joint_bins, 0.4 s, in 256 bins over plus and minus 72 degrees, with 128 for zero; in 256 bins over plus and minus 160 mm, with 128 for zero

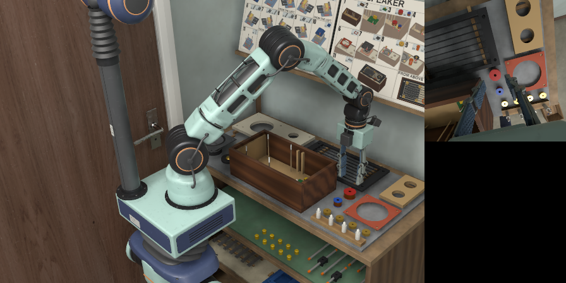R joints 30 43 15 93 -14 47 -9, 539 -171 99, -1 1 -100, 1 -100 -1, 54. Torso joints 379. Base. Camera -675 -999 1090, 54 67 -51, 75 -65 -7

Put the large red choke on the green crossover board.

129 133 129 128 125 123 130 100 128 128 128 128
